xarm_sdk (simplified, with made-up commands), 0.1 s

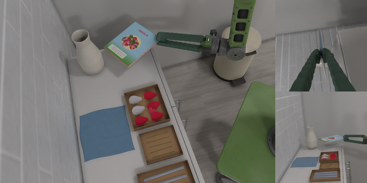R 726 -76 82, 96 27 0, 0 0 -100, 5. Camera 374 565 907, 32 -38 -87, -86 -51 -10
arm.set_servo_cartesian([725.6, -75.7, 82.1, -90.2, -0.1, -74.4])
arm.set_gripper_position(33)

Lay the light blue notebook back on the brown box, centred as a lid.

arm.set_servo_cartesian([718.7, -61.5, 82.4, -89.8, 0.2, -69.2])
arm.set_gripper_position(0)
